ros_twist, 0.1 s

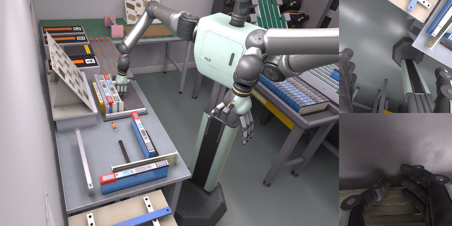R 191 -618 39, 12 -6 -99, 41 91 0, 17, tips 0 -18 145, 23 16 147, 0 16 147, -23 16 146. L 422 246 467, 0 0 -100, 0 -100 0, 126, tips 0 76 145, 23 -74 147, 0 -74 147, -23 -74 147. Base. Camera 1116 484 1039, -64 -46 -62, -66 74 12

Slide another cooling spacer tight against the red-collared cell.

right_twist: {linear: {x: -0.050, y: 0.024, z: 0.118}, angular: {x: 0.07, y: 0.12, z: 0.01}}
right_gripper: {position: 0.027}
right_thumb: {thumb_x: 0.000, thumb_y: -0.031, thumb_z: 0.000}
right_index: {index_x: 0.000, index_y: 0.031, index_z: 0.000}
right_middle: {middle_x: 0.000, middle_y: 0.036, middle_z: 0.000}
right_ring: {ring_x: 0.000, ring_y: 0.047, ring_z: 0.001}
left_twist: {linear: {x: 0.000, y: 0.000, z: 0.000}, angular: {x: 0.00, y: 0.00, z: 0.00}}
left_gripper: {position: 0.126}
left_thumb: {thumb_x: 0.000, thumb_y: 0.000, thumb_z: 0.000}
left_index: {index_x: 0.000, index_y: 0.000, index_z: 0.000}
left_middle: {middle_x: 0.000, middle_y: 0.000, middle_z: 0.000}
left_ring: {ring_x: 0.000, ring_y: 0.000, ring_z: 0.000}
cmd_vel: {linear: {x: 0.000, y: 0.000}, angular: {z: 0.00}}
